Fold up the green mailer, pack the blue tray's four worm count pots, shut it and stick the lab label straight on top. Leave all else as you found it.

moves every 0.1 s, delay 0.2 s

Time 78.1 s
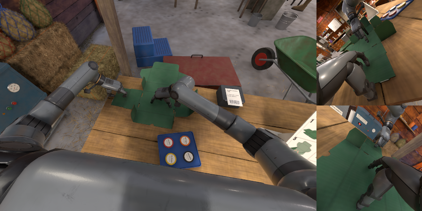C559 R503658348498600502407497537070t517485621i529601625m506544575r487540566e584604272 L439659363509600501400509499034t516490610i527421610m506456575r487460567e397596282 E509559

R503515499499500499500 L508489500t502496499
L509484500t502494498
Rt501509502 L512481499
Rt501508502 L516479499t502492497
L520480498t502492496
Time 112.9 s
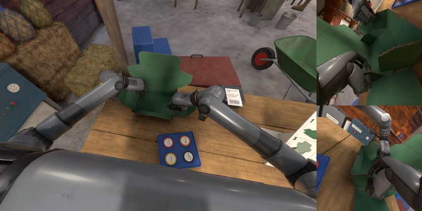C559 R520645331481598504410481540000t517537607i524551609m506544565r487541558e604600251 L473650364508593535401512490000t514464607i524451608m506454562r486457557e397601274 E509559

R503512514494496511500
R504513515501496512500
R503514516506496511500
R503515513506496509500
R503514510505497507500
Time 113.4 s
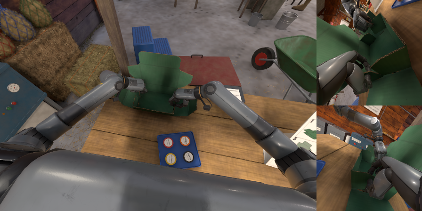C559 R521647338462592494413466536000t518537606i524553609m506545563r487542557e599602256 L473650364508593535401512490000t514464607i524451608m506454562r486457557e397601274 E509559

R502511505
R501507502501499501500t502517491r500501499
hold
hold
R501509501t501513494i499483488
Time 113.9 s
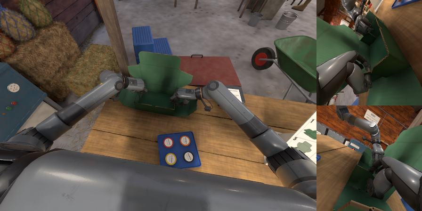C559 R522650341455589498415458531000t518538606i524553609m506545563r486543556e597604257 L473650364508593535401512490000t514464607i524451608m506454562r486457557e397601274 E509559

R501511501t501510496i499486491
R502513500t500508497i499488492
R502515500t500506498i499489493 L500510501
Ri499490494
R502515500t500505499i499491495
